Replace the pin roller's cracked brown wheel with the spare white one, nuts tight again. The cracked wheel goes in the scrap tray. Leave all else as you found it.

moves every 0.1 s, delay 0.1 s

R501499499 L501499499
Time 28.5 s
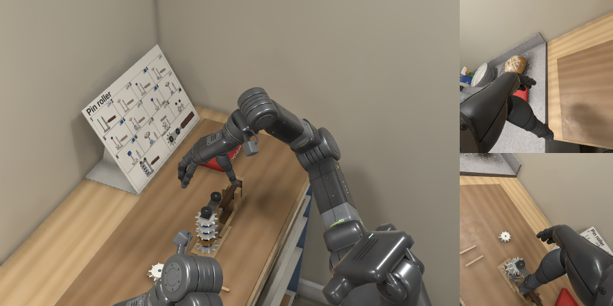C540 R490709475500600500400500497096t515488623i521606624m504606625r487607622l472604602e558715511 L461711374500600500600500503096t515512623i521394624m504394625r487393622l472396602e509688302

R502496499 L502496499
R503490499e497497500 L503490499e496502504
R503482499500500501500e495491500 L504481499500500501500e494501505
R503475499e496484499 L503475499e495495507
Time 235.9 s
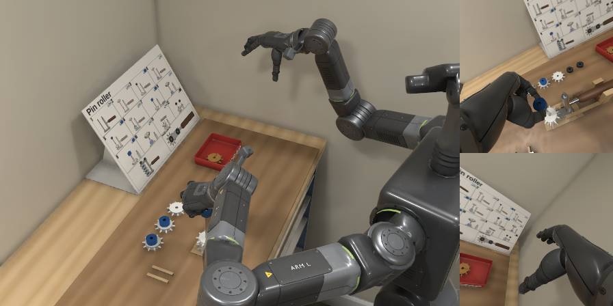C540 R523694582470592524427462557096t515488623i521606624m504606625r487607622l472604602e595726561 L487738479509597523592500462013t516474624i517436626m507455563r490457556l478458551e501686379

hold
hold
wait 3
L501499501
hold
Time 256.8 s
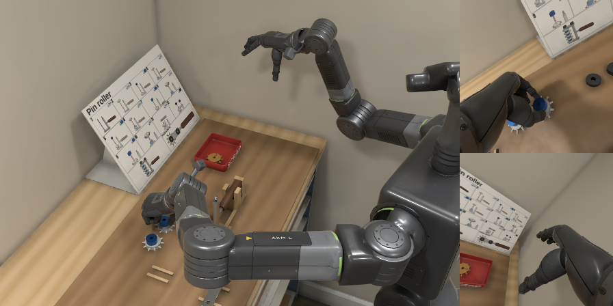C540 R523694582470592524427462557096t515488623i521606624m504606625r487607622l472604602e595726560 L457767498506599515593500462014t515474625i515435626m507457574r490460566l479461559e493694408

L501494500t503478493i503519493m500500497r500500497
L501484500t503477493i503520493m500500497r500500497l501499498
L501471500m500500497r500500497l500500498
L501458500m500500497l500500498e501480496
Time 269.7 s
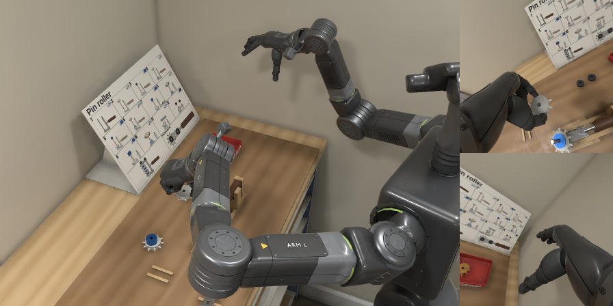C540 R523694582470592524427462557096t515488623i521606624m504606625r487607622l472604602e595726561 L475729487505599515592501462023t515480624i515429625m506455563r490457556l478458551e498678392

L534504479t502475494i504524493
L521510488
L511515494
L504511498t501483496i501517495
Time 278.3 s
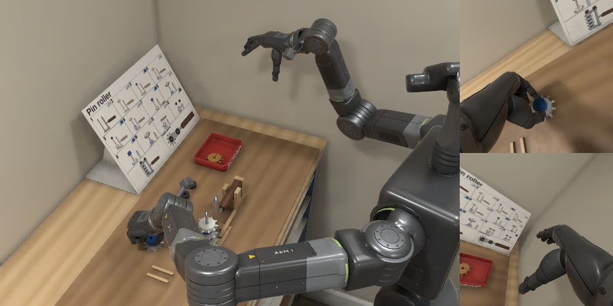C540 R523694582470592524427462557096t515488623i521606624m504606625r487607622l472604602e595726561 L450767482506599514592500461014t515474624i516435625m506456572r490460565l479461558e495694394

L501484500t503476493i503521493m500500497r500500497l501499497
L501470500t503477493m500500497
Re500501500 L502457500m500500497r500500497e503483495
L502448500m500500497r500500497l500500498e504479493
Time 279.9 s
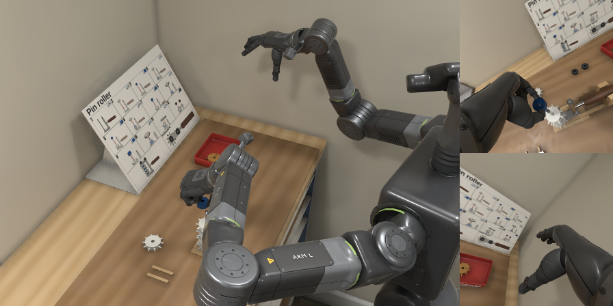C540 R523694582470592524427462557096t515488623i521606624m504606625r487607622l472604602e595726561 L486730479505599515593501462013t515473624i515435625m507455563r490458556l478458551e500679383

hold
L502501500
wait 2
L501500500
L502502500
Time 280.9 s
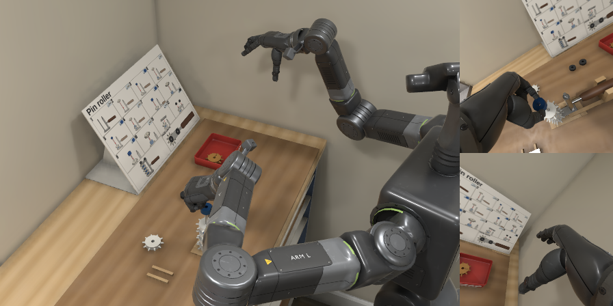C540 R523694582470592524427462557096t515488623i521606624m504606625r487607622l472604602e595726561 L487735479506599515592500462013t515473624i515435625m507455563r490458556l478458551e500681383

L501503500
L501503500
L502504500
L502504500
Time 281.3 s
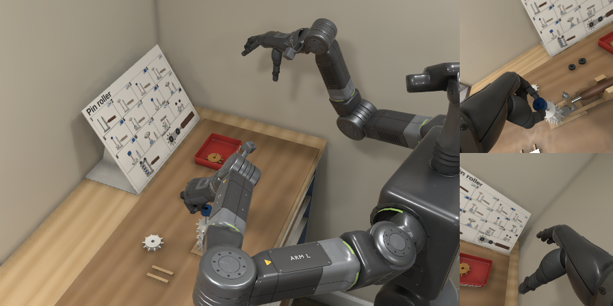C540 R523694582470592524427462557096t515488623i521606624m504606625r487607622l472604602e595726561 L487736479506599515592500461013t515473624i515435625m507455563r490458556l478458551e500682383

L501504500
L501504500
L501503500
hold
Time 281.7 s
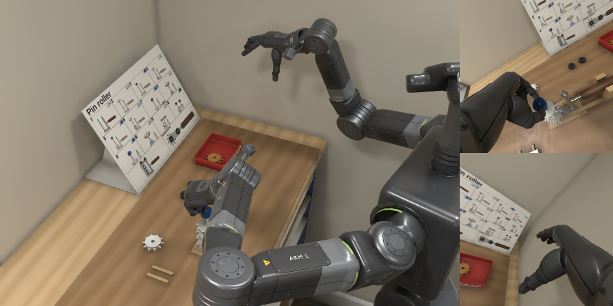C540 R523694582470592524427462557096t515488623i521606624m504606625r487607622l472604602e595726561 L487738479506599515592500461013t515473624i515435625m507455563r490458556l478458551e499682384

hold
hold
L501504500e500498502
L502510500
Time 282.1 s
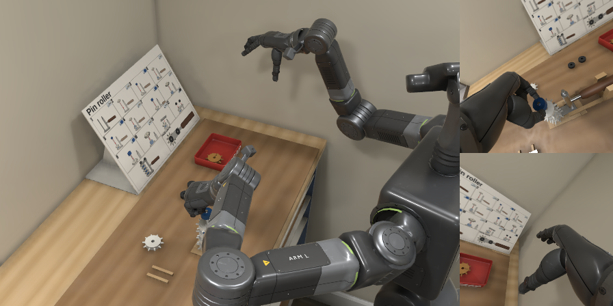C540 R523694582470592524427462557096t515488623i521606624m504606625r487607622l472604602e595726561 L487739479506599515592500461013t515473624i515435625m507455563r490458556l478458551e499683384

L502514500
L501514499
L501511499
L501507500
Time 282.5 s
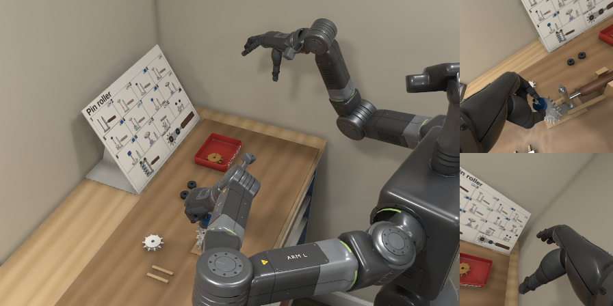C540 R523694582470592524427462557096t515488623i521606624m504606625r487607622l472604602e595726561 L487745479506599515592500461013t515473624i515435625m507455563r490458556l478458551e499684384

hold
hold
hold
Lt501489497i502511497
Lt499500500i500501500
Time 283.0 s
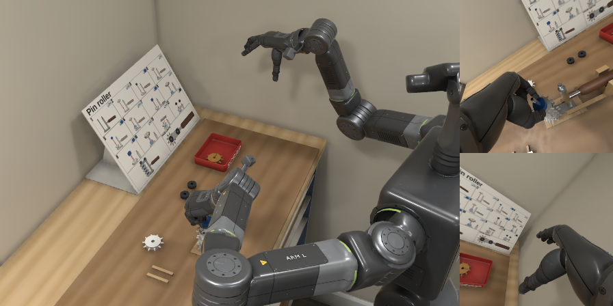C540 R523694582470592524427461557096t515488623i521606624m504606625r487607622l472604602e595726561 L487746479506599515592500461013t515473624i515435625m507455563r490458556l478458551e499685385

Lt500501500i500499500
Lt500501500i500498500
Lt501501500i500498500
Lt500502500i500498500
Lt500509500i500492500m500501504r500500503l500501503
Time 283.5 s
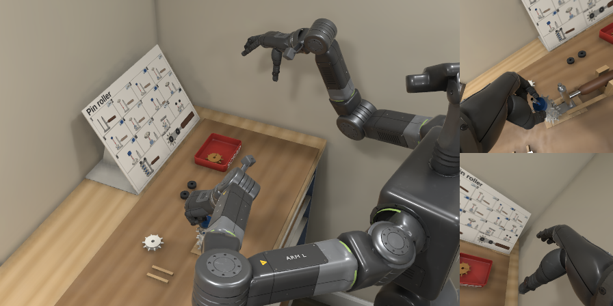C540 R523694582470592524427462557096t515488623i521606624m504606625r487607622l472604602e595726561 L487746479506599515592500461017t515476624i515432626m507455563r490458556l478458551e499685385

Lt500513500i500487500m500501506r500501504
Lt500515500i500484500r500503504l501502506
Lt500510500m500500506r500501505l500501503
Lm500500505
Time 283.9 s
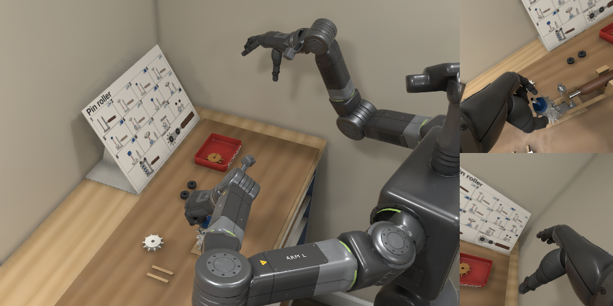C540 R523694582470592524427462557096t515488623i521606624m504606625r487607622l472604602e595726561 L487746479506599515592500461037t515489624i515418626m507456569r490460560l479460555e499685385

Lm500500505r500500504l500500502
Lr500500502
Lr500500502
Lr500500502l500500502
hold
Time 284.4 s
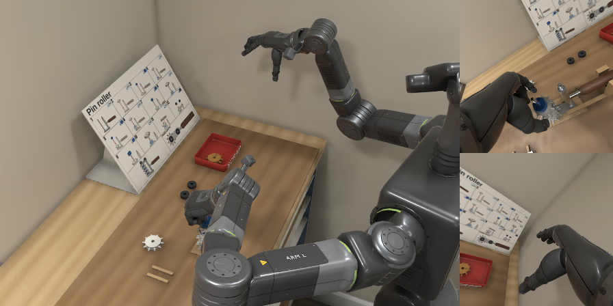C540 R523694582470592524427462557096t515488623i521606624m504606625r487607622l472604602e595726561 L487746479506599515592500461042t515492624i515414626m507456574r490459565l478460558e499685385

L501494500
L501484500l501501501
L501472500
L502463500
L498463500e504485498
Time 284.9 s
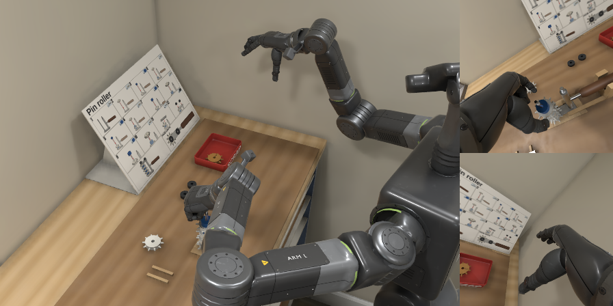C540 R523694582470592524427462557096t515488623i521606624m504606625r487607622l472604602e595726561 L487741479506599515592500461042t515492624i515414626m507456574r490460566l479461560e499683384

L490469501
L477482502
L462494504
L451501505
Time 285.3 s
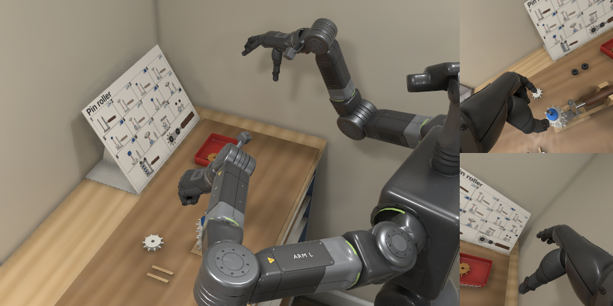C540 R523694582470592524427461557096t515488623i521606624m504606625r487607622l472604602e595726561 L482729480506599515592500461042t515492624i515414626m507456574r490460566l479461560e500679383

L447504505
L448509504e495503513
L454519504
L465531503
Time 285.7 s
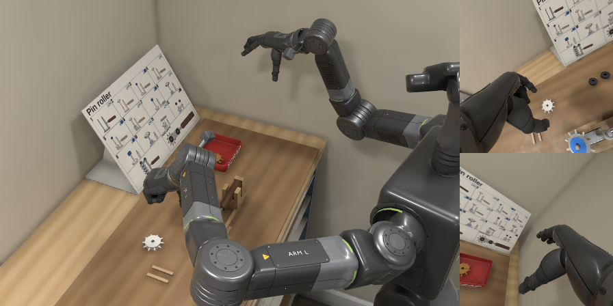C540 R523694582470592524427462557096t515488623i521606624m504606625r487607622l472604602e595726561 L461731482507599514592499461042t515492624i515414626m507456574r490460566l479461560e499680387

L479544502
L491552500
L498553500e496517507
L501544500
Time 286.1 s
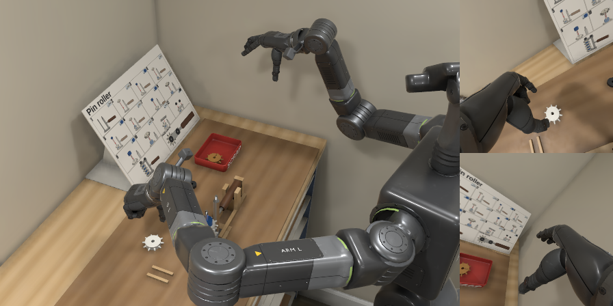C540 R523694582470592524427462557096t515488623i521606624m504606625r487607622l472604602e595726561 L450747482507599514592499461042t515492624i515414626m507456574r490460566l479461560e496687392

L502531500
L502518500
L502507500
hold
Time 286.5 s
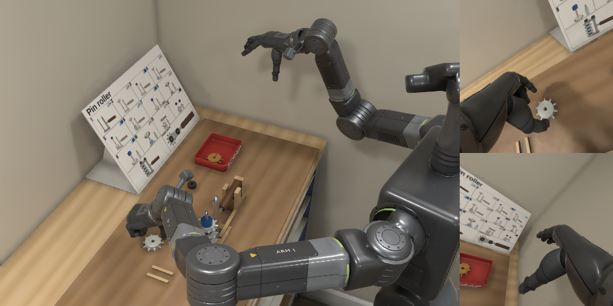C540 R523694582470592524427462557096t515488623i521606624m504606625r487607622l472604602e595726561 L450762482506599515592500461042t515492624i515414626m507456574r490460566l479461560e495692394

hold
L502506499500496500500
L502514499500494500500
L503519500500495500500
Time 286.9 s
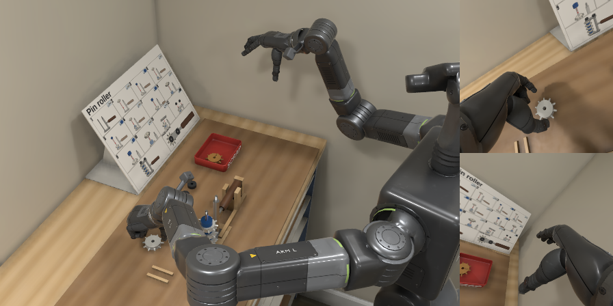C540 R523694582470592524427461557096t515488623i521606624m504606625r487607622l472604602e595726561 L450763482506599515593500463042t515492624i515414626m507456574r490460566l479461560e495692394

L502516500
L502509500
L501502500
hold
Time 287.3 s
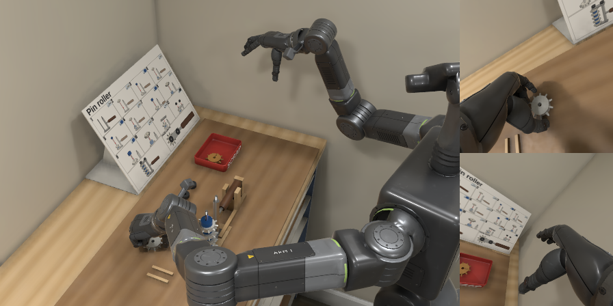C540 R523694582470592524427462557096t515488623i521606624m504606625r487607622l472604602e595726561 L451770482505599515594500467042t515492624i515414626m507456574r490460566l479461560e494695395

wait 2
L502499501t500494500i500504500
L502500501t500489500i500510500
Lt500488500i500511500
Lt500490500i500511500
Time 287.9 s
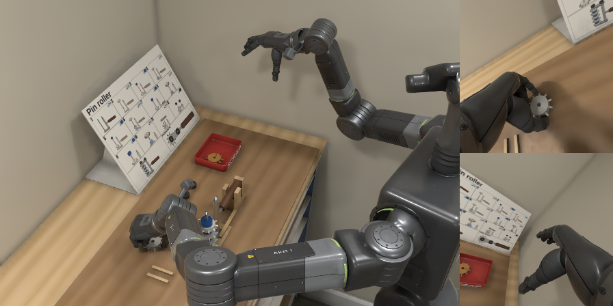C540 R523694582470592524427462557096t515488623i521606624m504606625r487607622l472604602e595726561 L451770482505599515594500467036t515488624i515418626m507456574r490460566l479461560e494695396

Lt500491500i500513500
Lt500491500i500513500
Lt500495499i501509498m500500499r500500499l500500499
Lt502486497i503517495m500500497r500500497l500500498
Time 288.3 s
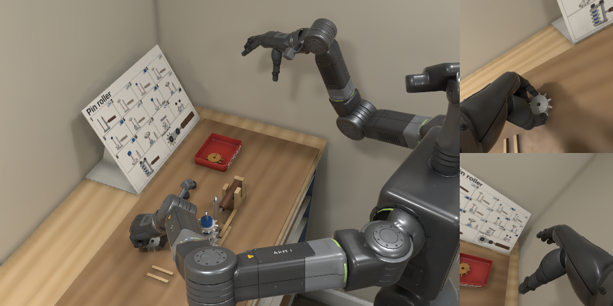C540 R523694582470592524427462557096t515488623i521606624m504606625r487607622l472604602e595726561 L451770482505599515594500467024t515480625i514427627m507456574r490460566l479461560e494695396

Lt502477493i504524491l501500497
Li503522493m500500497r500500497
L501497500t502472493i503524493m500500497r500500497l501499497
L501488500t502473493m500500497r500500497
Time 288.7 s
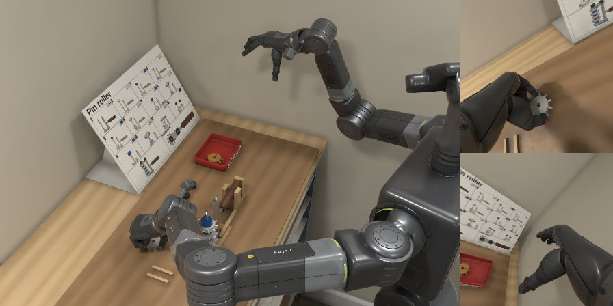C540 R523694582470592524427462557096t515488623i521606624m504606625r487607622l472604602e595726561 L451771482505599515594500467023t515481624i515430625m507456571r490460563l479461557e494696396

L501476500m500500497r500500497l500500498e501487498
L502461500i504525492m500500497r500500497l500500498
L502451501
L502445500m500500497r500499497l500499498
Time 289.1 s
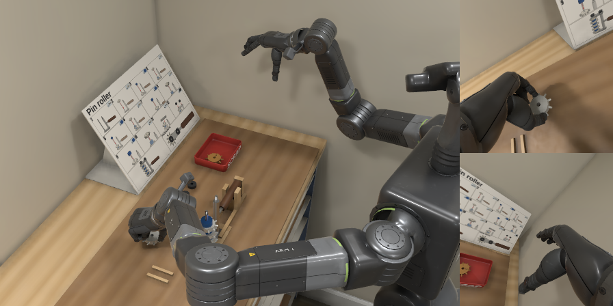C540 R523694582470592524427461557096t515488623i521606624m504606625r487607622l472604602e595726561 L451762482505599515594500467022t515480624i514429625m507456567r490460560l479461554e495691394

L503443500
L511445500m500500497l500499498e505478494
L522451499499501500500m500499498r499499499
L537463497499502501500
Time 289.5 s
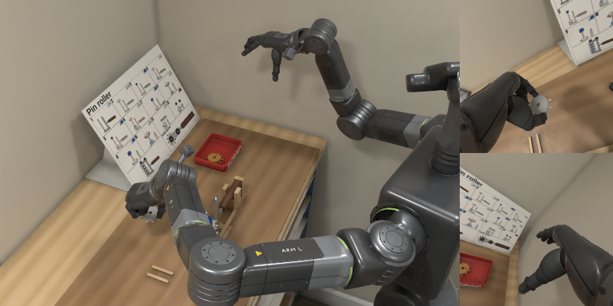C540 R523694582470592524427462557096t515488623i521606624m504606625r487607622l472604602e595726561 L452740482505599515594500467022t515480624i515429625m507456564r491459557l479460552e497684391

L549477496499503500500
L555488496r500499499l500499499
L555493496500502500500e505494490
L550498496500503500500
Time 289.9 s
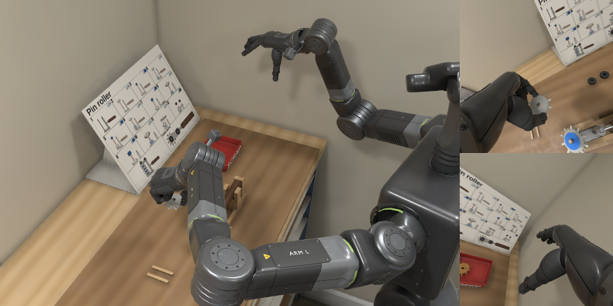C540 R523694582470592524427462557096t515488623i521606624m504606625r487607622l472604602e595726561 L470729481505599514593501464023t515480624i515429625m507455563r490458557l478459551e499680386

L542503497
L526509499
L513514499
L505511500
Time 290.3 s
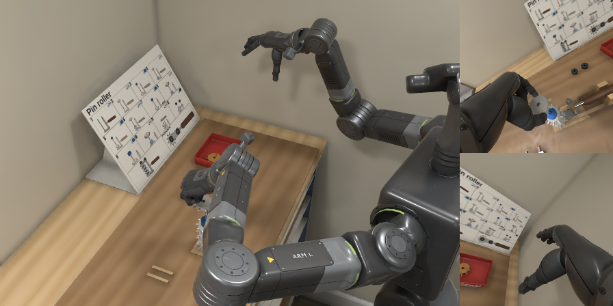C540 R523694582470592524427462557096t515488623i521606624m504606625r487607622l472604602e595726561 L486731480505599515593501462023t515480624i515429625m507455563r490458556l478458551e500679384

hold
hold
hold
hold
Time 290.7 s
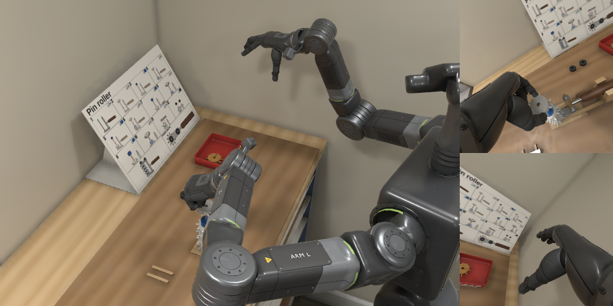C540 R523694582470592524427462557096t515488623i521606624m504606625r487607622l472604602e595726561 L487734480505599514593500462023t515480624i515429625m507455563r490458556l478458551e500680384

L502500499
L502501499500501500500
L502502500
L501502500
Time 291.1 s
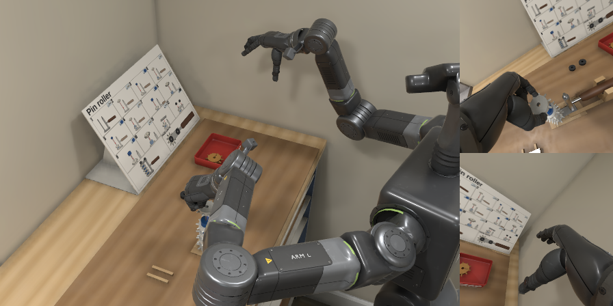C540 R523694582470592524427462557096t515488623i521606624m504606625r487607622l472604602e595726561 L487734479506599514592500461023t515480624i515429625m507455563r490458556l478458551e500680384

L501502500
L501502500
L502503500
L502504500
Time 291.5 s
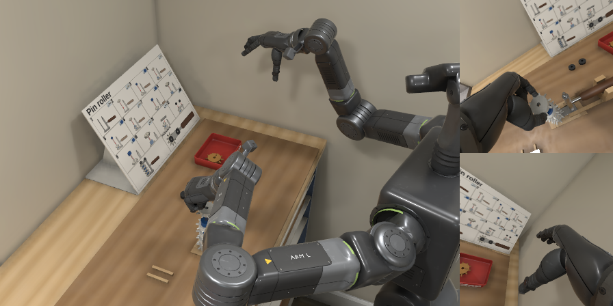C540 R523694582470592524427462557096t515488623i521606624m504606625r487607622l472604602e595726561 L487736479506599514592500461023t515480624i515429625m507455563r490458556l478458551e500681384

L502505500
L501505500
L501504500
L501503500
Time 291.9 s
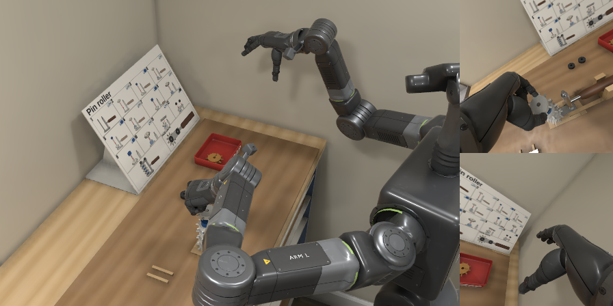C540 R523694582470592524427462557096t515488623i521606624m504606625r487607622l472604602e595726561 L487738480506599514592500461023t515480624i515429625m507455563r490458556l478458551e499682384

hold
hold
hold
L502504500
L502508500
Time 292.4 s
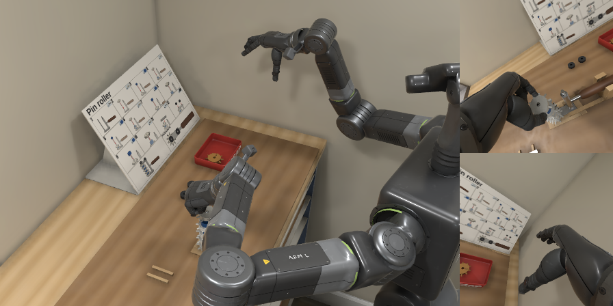C540 R523694582470592524427462557096t515488623i521606624m504606625r487607622l472604602e595726561 L487739480506599514592500461023t515480624i515429625m507455563r490458556l478458551e499682384

L501509500
L501507500
hold
hold
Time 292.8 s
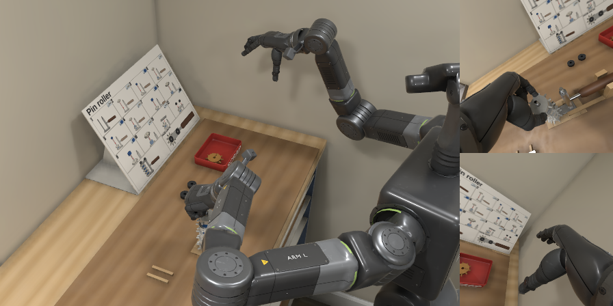C540 R523694582470592524427462557096t515488623i521606624m504606625r487607622l472604602e595726561 L487742480506599514592500461023t515480624i515429625m507455563r490458556l478458551e499684385

hold
Lt500480495i503519495r500499500
Lt500493499i501507499r500499500
Lt500501500i500499500r500501500
Lt501501500i500499500r500501500
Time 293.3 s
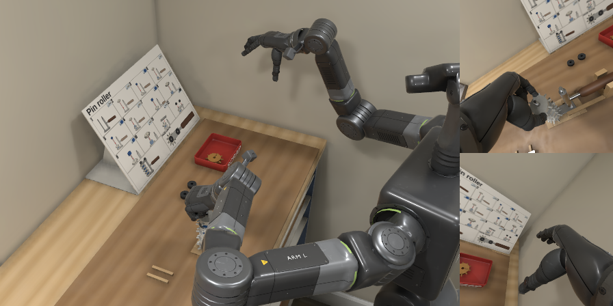C540 R523694582470592524427462557096t515488623i521606624m504606625r487607622l472604602e595726561 L487743480506599514592500461023t514480624i515429625m507455563r490457556l478458550e499684385

Lt501502500i500499500
Lt500502500i500499500
Lt500505500i500494500m500501502r500500501l500501501
Lt500506500i500492500m500501505r500502503l500501503
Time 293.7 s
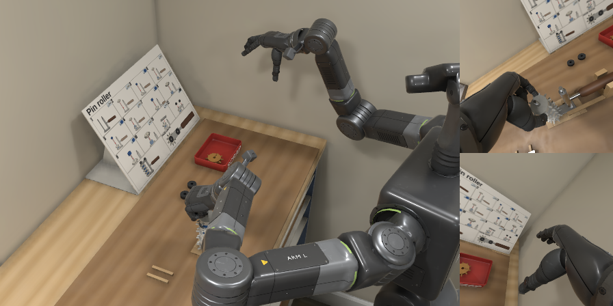C540 R523694582470592524427462557096t515488623i521606624m504606625r487607622l472604602e595726561 L487743480506599514592500461027t515482624i515426626m507455563r490458556l478458550e499684385

Lt500504500m500502507r500501506l501502506
Lt500501500i500498500m500501507
Lm499500506r500500503l500501503
Lr500500502l500500502
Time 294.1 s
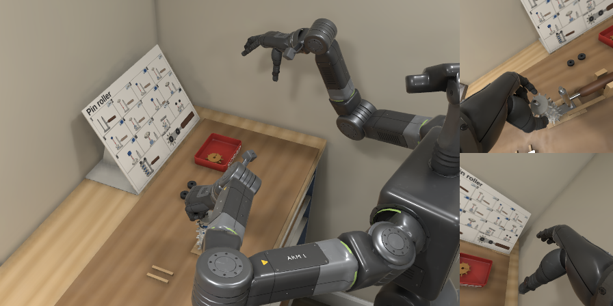C540 R523694582470592524427462557096t515488623i521606624m504606625r487607622l472604602e595726561 L487743480506599514592500461035t515487624i515419626m507457570r490459561l479461556e499684385

L501498500m500499503r500500502l500500502
L501493500e501494500
L501486500m500500501r500500502l500500502
L502479500r500500502
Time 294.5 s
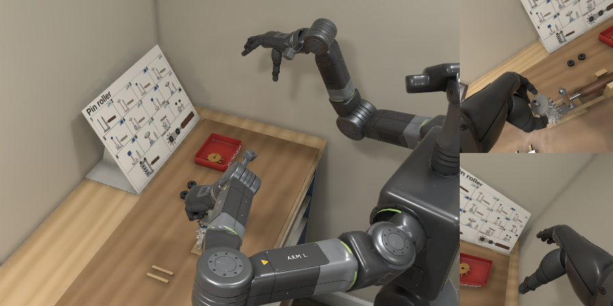C540 R523694582470592524427462557096t515488623i521606624m504606625r487607622l472604602e595726561 L487742480506599514592500461034t515487624i515420626m506456574r490459564l478461558e499683385

L502476499
L501477500l501500501
L501484500
L501491500
